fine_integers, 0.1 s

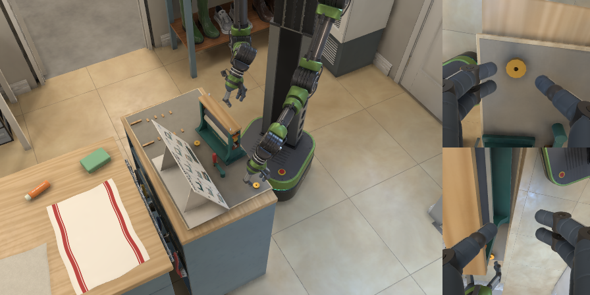R 482 -24 1118, 2 3 -100, -96 28 -1, 43, tips 0 -31 145, 12 30 146, -12 30 146. L 697 209 929, -4 3 -100, 87 -49 -5, 44, tips 0 31 146, 12 -30 147, -12 -30 146. Base. Camera 1703 660 2571, -52 -33 -79, -51 86 -2
48219,-2411,111800,-18692,24791,175,4341,0,-3084,14533,1151,2957,14642,-1152,2978,14617,69696,20907,92850,-26739,-15573,324,4400,0,3094,14560,1152,-3001,14662,-1151,-3031,14623,0,0,0

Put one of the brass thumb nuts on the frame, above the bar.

48223,-2407,111789,-18693,24793,172,4372,0,-3072,14540,1151,2995,14649,-1152,3015,14624,69670,20814,92241,-26738,-15572,330,4447,0,3145,14548,1152,-3025,14655,-1152,-3042,14617,21,16,1
